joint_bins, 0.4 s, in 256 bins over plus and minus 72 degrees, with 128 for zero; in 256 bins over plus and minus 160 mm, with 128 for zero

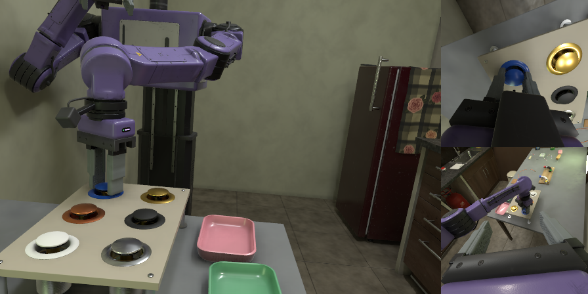R joints 56 8 146 140 -23 146 -23, 401 2 435, 69 52 -50, 60 -80 0, 94. L joints 75 5 111 30 -81 -105 -145, 672 138 92, 0 0 -100, 36 93 0, 37. Torso joints 778. Camera 1216 423 316, -96 -14 -23, -17 98 8

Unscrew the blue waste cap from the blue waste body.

128 128 128 128 128 128 128 255 127 127 132 126 125 127 179 75 128
